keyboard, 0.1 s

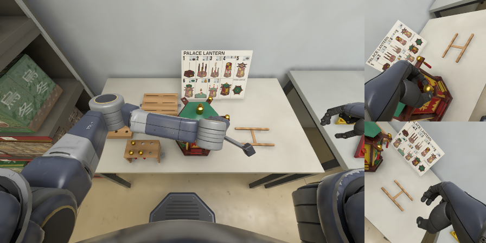R 504 420 240, 0 100 0, -25 0 97, 36, tips 14 21 124, 24 72 125, 6 72 125, -9 40 66, -21 39 60. L 138 518 256, 0 100 1, -50 1 -87, 7, tips 15 -31 124, 16 -62 125, 6 -45 63, -10 -43 56, -22 -42 51. Base. Head 0 57. Camera 753, 0 84 54, 100 0 0

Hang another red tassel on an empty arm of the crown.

L> f3 x7
